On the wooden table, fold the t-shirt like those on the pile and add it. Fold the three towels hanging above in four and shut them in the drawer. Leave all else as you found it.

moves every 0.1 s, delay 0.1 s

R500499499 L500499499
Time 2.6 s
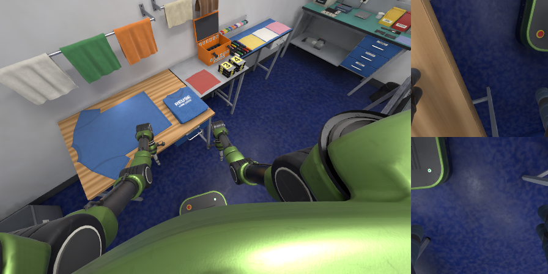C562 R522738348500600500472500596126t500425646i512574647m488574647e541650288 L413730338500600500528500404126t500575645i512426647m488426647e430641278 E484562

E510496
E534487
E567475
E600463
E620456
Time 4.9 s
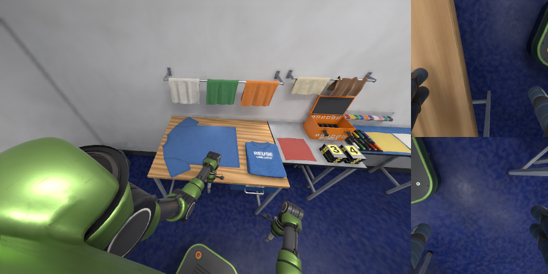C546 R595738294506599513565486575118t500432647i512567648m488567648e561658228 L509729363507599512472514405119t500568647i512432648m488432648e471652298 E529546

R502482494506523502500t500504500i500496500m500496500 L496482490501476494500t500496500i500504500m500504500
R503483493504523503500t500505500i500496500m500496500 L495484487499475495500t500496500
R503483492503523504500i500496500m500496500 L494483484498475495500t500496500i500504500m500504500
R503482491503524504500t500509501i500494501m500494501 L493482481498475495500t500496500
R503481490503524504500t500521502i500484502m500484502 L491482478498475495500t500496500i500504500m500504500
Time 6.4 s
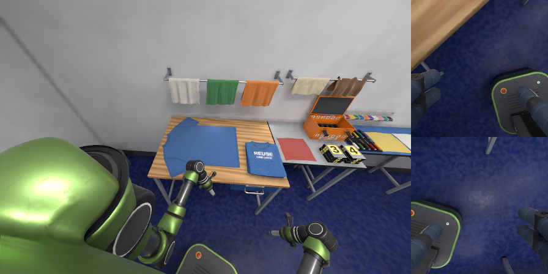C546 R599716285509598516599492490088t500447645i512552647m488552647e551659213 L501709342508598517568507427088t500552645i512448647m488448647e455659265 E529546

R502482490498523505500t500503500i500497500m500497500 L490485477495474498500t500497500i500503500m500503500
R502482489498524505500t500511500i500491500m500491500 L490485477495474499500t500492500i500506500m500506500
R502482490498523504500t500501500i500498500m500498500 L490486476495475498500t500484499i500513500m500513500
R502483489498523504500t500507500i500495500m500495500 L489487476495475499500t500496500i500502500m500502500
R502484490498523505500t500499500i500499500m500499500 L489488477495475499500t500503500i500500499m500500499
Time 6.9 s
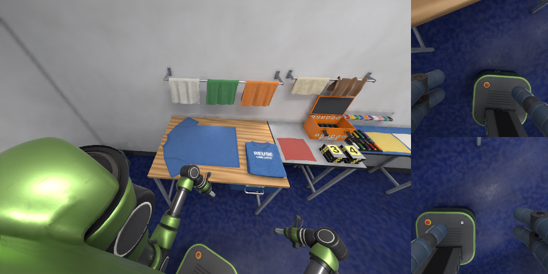C546 R600710281507599511591498460074t500455646i512546647m488546647e548659210 L497704334505599513588502453072t500543645i512455647m488455647e451658254 E529546

R502485490498523505500t500499500 L489489478494475499500i500497500m500497500
R502485490498523505500t500499500i500499500m500499500 L490489478495475499500t500503500i500501500m500501500
R502486490498524504500 L490490478496474499500i500501500m500501500
R502486491498524503500 L490491477497474499500i500501500m500501500
R502487490498524502500t500506500i500495500m500495500 L489492477497474499500t500493500i500504500m500504500
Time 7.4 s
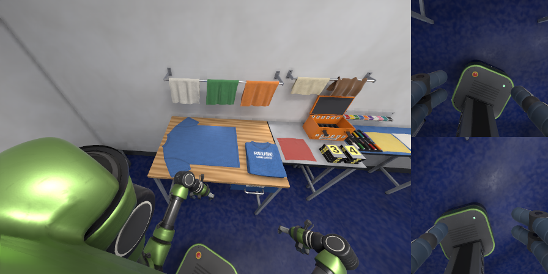C546 R601704278504600506575502434073t500454646i512544647m488544647e545658209 L493699325503600507599498485073t500546645i512455647m488455647e448655242 E529546

R501487490498524502500t500503500i500497500m500497500 L489493477497474500500t500497500i500503500m500503500
R501488490499524502500t500510499i500492500m500492500 L489493478497474500500t500490499i500508499m500508499
R501488491499524502500t500501500i500499500m500499500 L490493478498474500500t500499500i500502500m500502500
R501489491499524501500 L490494478498475500500t500501500
R501490492498524501500t500498500i500501500m500501500 L490495479498475500500t500502501i500500501m500500501
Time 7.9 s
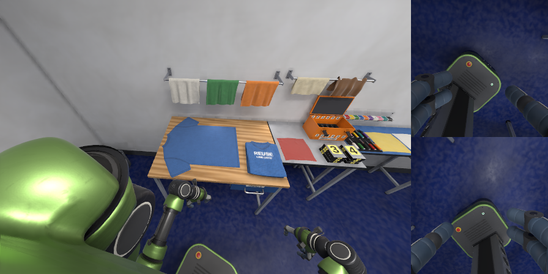C546 R602699274502600503550502413060t500462645i512539647m488539647e541658206 L489697317501600503598498520059t500538645i512461646m488461646e443650230 E529546

R502490492498524501500i500499500m500499500 L490495479498475500500i500501500
R501491492498523502500t500501500i500499500m500499500 L490496480498475501500t500499500i500501500
R501493493499520502500t500506500i500496500m500496500 L492497483498478501500t500494499i500504499m500504499
R501494495499516501500t500501500i500499500m500499500 L493498487499482501500t500499500i500501500m500501500
R500497497499511500500 L496499492499488500500
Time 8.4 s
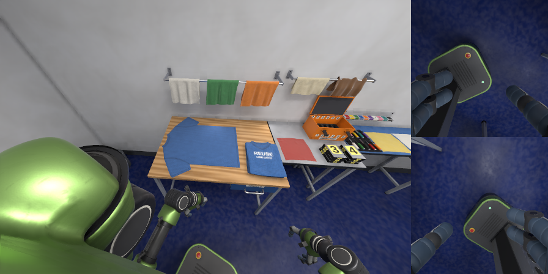C546 R602696271500600500521500402060t500461645i512539647m488539647e537657204 L486695309500600500586500551060t500539645i512462646m488462647e435644221 E529546

R500498498 Lm500499500
R500499499500502500500 Lt500501500
hold
hold
R500500500
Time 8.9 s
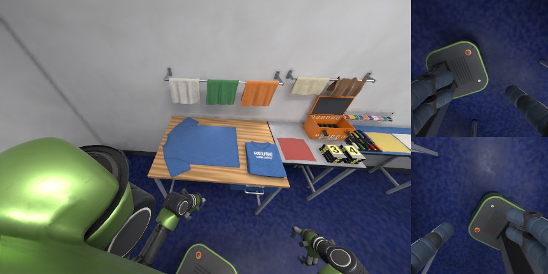C546 R602695270500600500511500401060t500461645i512538647m488538647e536657203 L485695307500600500580500560060t500539646i512462646m488462647e432642220 E529546

hold
B505502503
B513506508
B523510514
B531514520
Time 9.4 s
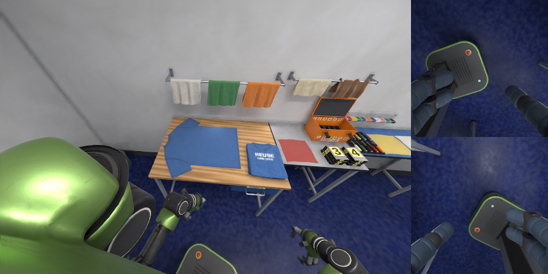C545 R603695271500600501512501401060t500461645i512538647m488538647e536657204 L485694308500600500580500560060t500539646i512462647m488462646e432642221 E529546

B540518525
B547522530
B554525534
B558527537
B561529539
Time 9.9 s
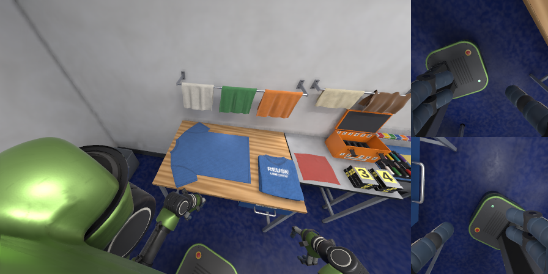C546 R602695271500600500512500401060t500461645i512538647m488538647e536657200 L484695307500600500580500560060t500539646i512462647m488462646e431642218 E529546

B563530541
B564530541
B564530540
B562529539
B558527537
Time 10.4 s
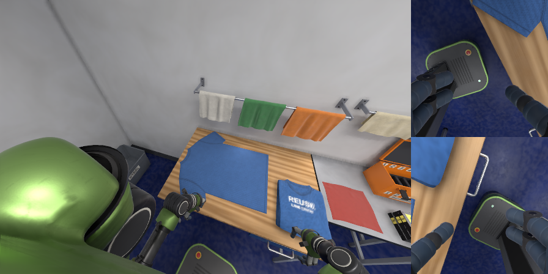C546 R602695270500600500512500401060t500461645i512538647m488538647e535657199 L484695307500600500580500560060t500539646i512462647m488462646e431642217 E529546

B552525534
B546522530
B540518525
B532514520
B523510515
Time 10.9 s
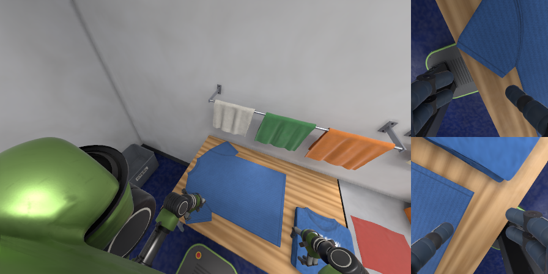C546 R602695269500600500512500401060t500461645i512538647m488538647e536656200 L485695306500600499580500560060t500539646i512462647m488462646e432642217 E529546

B513506509
hold
hold
hold
hold
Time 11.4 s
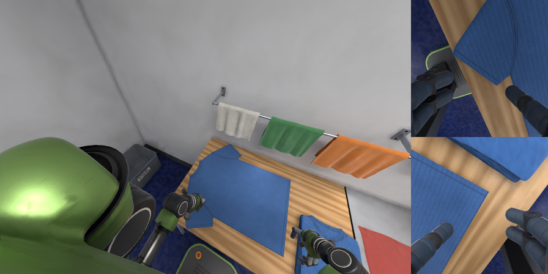C546 R602695270500600500512500401060t500461645i512538647m488538647e536657203 L484695307500600500580500560060t500539646i512462647m488462646e432642219 E529546

hold
hold
hold
hold
hold
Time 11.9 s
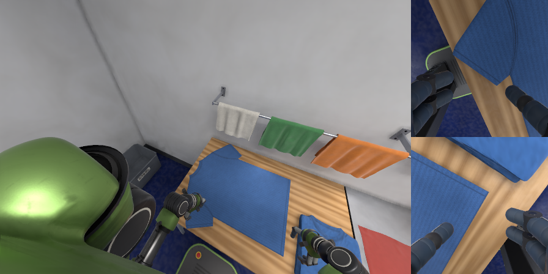C546 R602695270500600500512500401060t500461645i512538647m488538647e536657203 L485695307500600499580500560060t500539646i512462647m488462646e432642219 E529546

E499500
E485507
E458521
E426537
E405548
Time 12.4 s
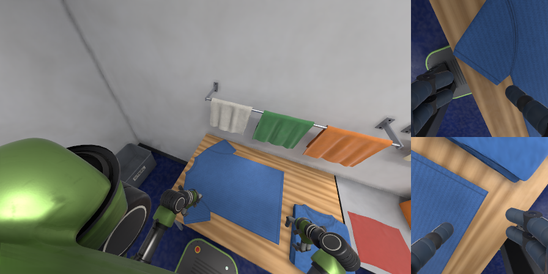C548 R599694280500600500521500402060t500461645i512538647m488538647e539656207 L478694306500600500574500567060t500539646i512462647m488462646e433641214 E524548

E404548
E425537
hold
hold
hold
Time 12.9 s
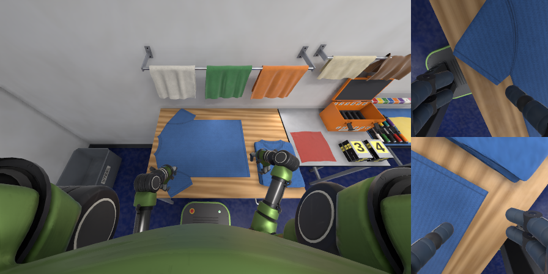C560 R572691318500600500557500418060t500461645i512538647m488538647e545652228 L450690295500600500542500591060t500539646i512462647m488462646e445638193 E501560

hold
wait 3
R500502500 L500502500
R500507500e500507500 L500507500e500508500
R500516500e500516500 L500516500e500516500
R500525500e500524500 L500525500e500524500
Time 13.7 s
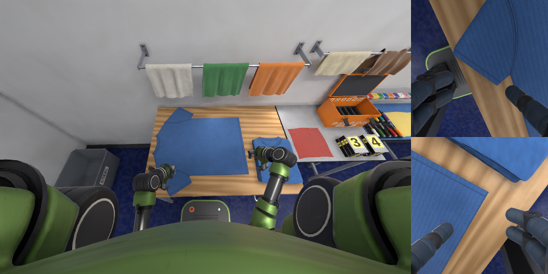C560 R571691320500600500558500419060t500461645i512538647m488538647e545652229 L450691295500600500541500591060t500539646i512462647m488462646e446638193 E500560

R500533500e499528499 L500533499e500528500
R500534499e499529499 L500534499e500529500
R500532499e500529499 L500533499e500529500
R500529499e500529500 L500529499e500529500
R500529500e500529500 L500529500e500529500
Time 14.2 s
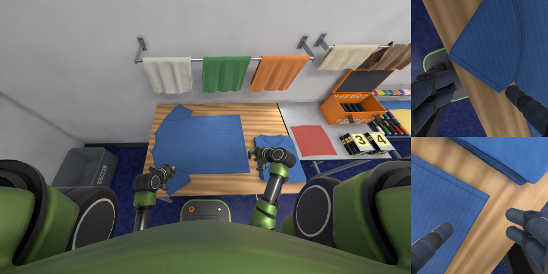C560 R571692319500600500558500419060t500461645i512538647m488538647e545652228 L450692295500600500541500591060t500539646i512462647m488462646e445638193 E500560

R500528500e500529500 L500528500e500529500
R500528500e500529500 L500529500e500529500
R500525500e500529500 L500525500e500529500
R500519500e501526501 L500519500e500526500
hold
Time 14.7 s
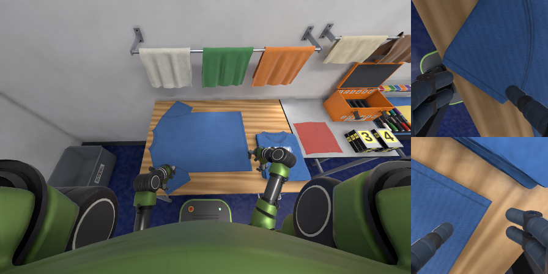C560 R571692319500600500558500419060t500461645i512538647m488538647e545652229 L450692295500600500541500591060t500539646i512462647m488462646e445638193 E500560

hold
hold
hold
R499504499 L499504498500499500500
R498507499t500506500i500496500m500496500 L498507496t500494499i500504500m500504500
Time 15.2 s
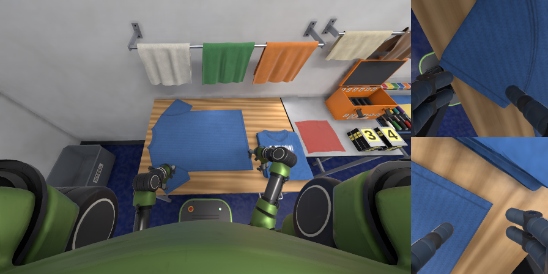C560 R571690320500600500558500419060t500461645i512538647m488538647e545652229 L450690295500600500541500591060t500539646i512462647m488462646e445638193 E500560

R497513499t500503500i500497500m500497500 L496513492500497500500t500497500i500503500m500503500
R497517500500499500500t500508499i500493499m500493499 L496518490500496500500t500492498i500507499m500507499
R497521500t500519495i500484497m500484497 L495521488500495500500t500481495i500515497m500515497
R497522500t500504500i500495500m500495500 L495522488500495500500t500496500i500505500m500505500
R496523500t500504500i500496500m500496500 L494522488500495500500t500496500i500504500m500504500
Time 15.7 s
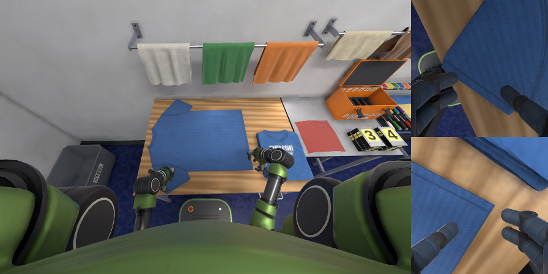C560 R570695320500600500559500419042t500471644i512530646m488530646e545652228 L449695292500600499538500593042t500529644i512470646m488470645e447636190 E500560

R496522500500499500500t500495502i500503501m500503501 L495522488501495500500t500505503i500498502m500498502
R497519500t500497501i500501501m500501501 L496520490501496500500
R498515500 L497516492501497500500
R498510500 L497510494500498500500
R499505500
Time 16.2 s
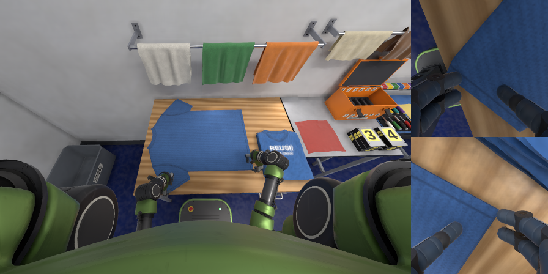C560 R569703320500600500560500420040t500471645i512528646m488528646e545652227 L447703288500600500532500595040t500529645i512472647m488472647e450633187 E500560

hold
hold
hold
R500502500 L500503500
R500505500 L500505500
R500507500 L500507500
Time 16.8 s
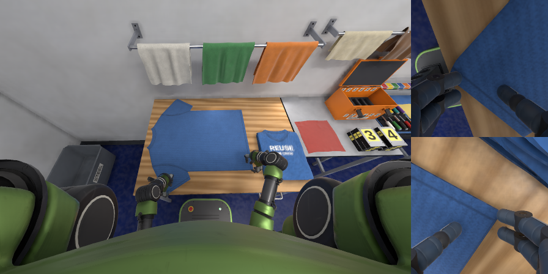C560 R568705320500600500560500420040t500471645i512528647m488528647e545652227 L446705287500600500531500595040t500529646i512472647m488472647e451633187 E500560

R500507500 L500507500
R500506500 L500506500
R500505500 L500505500
hold
hold
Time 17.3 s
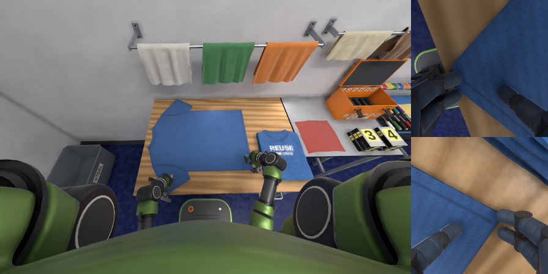C560 R568707320500600500560500420040t500471645i512528647m488528647e545652227 L446707287500600500531500595040t500529646i512472647m488472647e451633187 E500560

hold
hold
R500501500 L500501500
R500502500 L500502500
hold
hold
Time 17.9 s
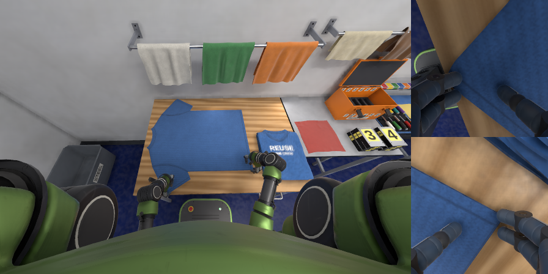C560 R568708320500600500560500420040t500471645i512528647m488528647e545652227 L446708287500600500531500595040t500529646i512472647m488472647e451633187 E500560

hold
R500501500 L500501500
L500502500
hold
R500501500
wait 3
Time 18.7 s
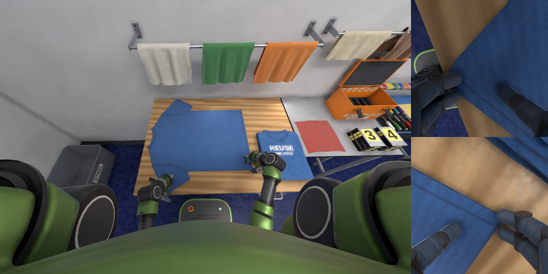C560 R568708320500600500560500420040t500471646i512528647m488528647e545652227 L446708288500600500531500595040t500529646i512472647m488472647e450633188 E500560

Rt500500501
R500501500 L500502500m500501500
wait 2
R499502500t500501500 L500502501t500499500i500501500
R498502501t500510498i500493499m500493499 L501502502t500490497i500508498m500507498
R498502502t500522492i500484495m500484495 Lt500478492i500517495m500517495
R498501502t500532485i500474491m500474491 L501502503t500468486i500526491m500526491
R498500503t500529485i500475491m500475491 L501501503t500472486i500524491m500524491
Rt500515494i500485496m500485496 L501500503t500484493i500516495m500516495
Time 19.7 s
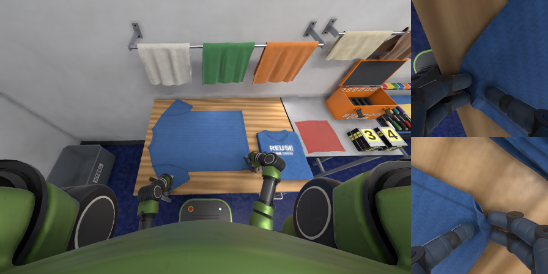C560 R568709320500600500560500420005t500491639i512513642m488513642e545652227 L447709288500600500531500595004t500508639i512487642m488487642e450634188 E500560

R498500502t500506500i500492499m500493499 L501499503t500494500i500508499m500509499
R498500502t500502502i500496500m500496500 L501499503t500497501i500505499m500507499
R498500503t500499503i500499501m500499501 L501500503t500501503i500501501m500503500
R498500503t500497503 L501500503t500508505i500495502m500498501
R498500503t500495503i500501501m500501501 L501500503t500514507i500491504m500494503
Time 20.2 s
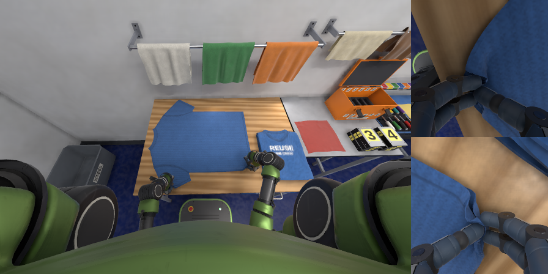C560 R567709321500600500560500420000t500496640i512509644m488509644e546652227 L447709289500600500531500595000t500503639i512494642m488491644e448634189 E500560

R498500502t500491504i500505502m500505502 L501500503t500512506i500493504m500495503
R498500502t500490505m500506503 L501500503t500506503i500496502
R498500502t500494503 L501501502t500500501i500500501m500501501
R498500503t500507497i500494498m500494498 L501501502t500490496i500507497m500508497
R498501503t500519490i500484493m500484493 L501501503t500479489i500517493m500518492
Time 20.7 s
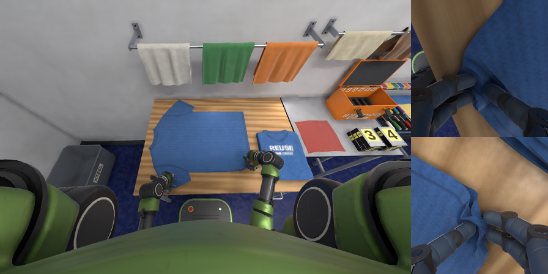C560 R566709322500600500560500420010t500487645i512514646m488514647e546652228 L447709291500600500531500595010t500514645i512487646m488486647e447635190 E500560

R498501503t500528483i500476489m500476488 L501501503t500470481i500525487m500525487
R498500503t500524484i500479489m500479489 L501500503t500477485i500520490
R498500502t500522486 L501500503
R498500502
L501500502t500480487m500521490
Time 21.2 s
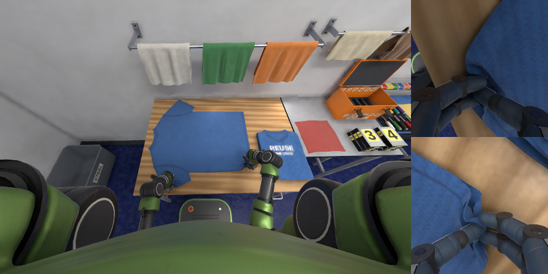C560 R566709323500600500560500420000t500495641i512507644m488507644e547652228 L448709291500600500531500595000t500502640i512499642m488493644e446636190 E500560

hold
hold
Lm500521489
Lt500479487
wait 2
R500497500 L500497500t500479486i500516491
R501493500 L500492501
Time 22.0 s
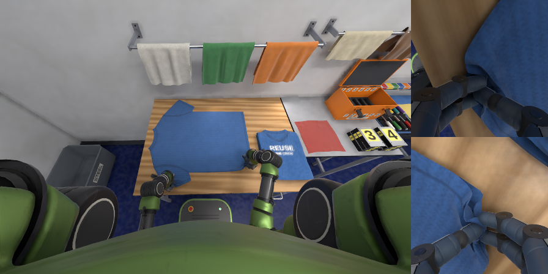C560 R565709324500600500560500420000t500495641i512507644m488507644e547652229 L448709292500600500531500595000t500502640i512499642m488494644e446636191 E500560

R502488500 L500486503
R503485500t500523486i500480490 L500482504
R503484501499500500500 L500479506499500500500
R504483502498500500500 L500478507498500500500
R504484503497500500500t500523485 L500477509497500500500
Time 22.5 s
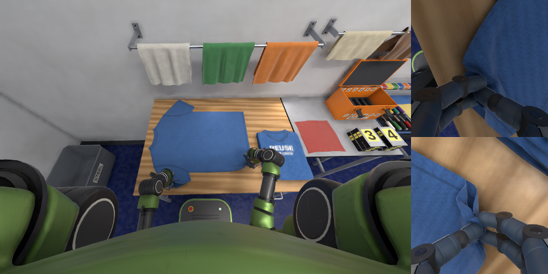C560 R566704324500600500560500420000t500495641i512507644m488507644e547653229 L448703293500600500531500595000t500502640i512499642m488494644e446636191 E500560

R505485504497500500500i500479489m500480490 L500478509496500500500
R504487505497500500500 L499481509496500500500
R503490504497500500500 L499485507
L500491505498500500500
L500495502
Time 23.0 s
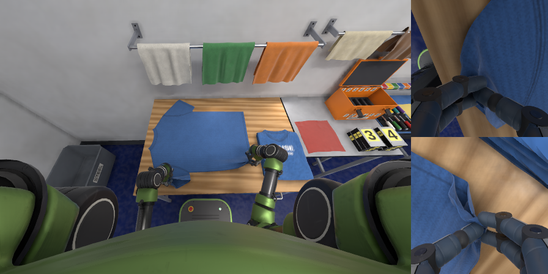C560 R568699325500600496560497420000t500496641i512507644m488506644e548653233 L448696296500600495531504595000t500502640i512499642m488494644e445640196 E500560

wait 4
L500500500
hold
R500499500 L500497501
R501497500499500500500 L500492502499500500500
R501495502498500500500 L499485506498500500500
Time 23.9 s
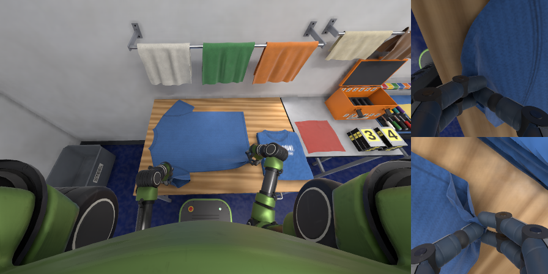C560 R568699325500600495560496420000t500496641i512507644m488506644e549653234 L448695297500600495531505595000t500502640i512499642m488494644e445641197 E500560

R502492503497500500500 L499478510497500500500
R502491505497500500500 L499473514497500500500
R502491506496500499500 L499472517496500500500
R502491507496500499500 L499472520496500500500
R502491507496500500500 L498473522496500500500
